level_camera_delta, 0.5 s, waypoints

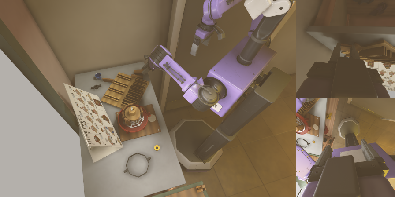R 275 653 701, 0 100 0, 70 0 71, 94. L -12 1049 878, -62 78 -1, 1 0 -100, 32. Base. Camera 1085, 2 86 52, 100 -2 0

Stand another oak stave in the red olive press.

R500500500 L471433467517481475469 B500500500
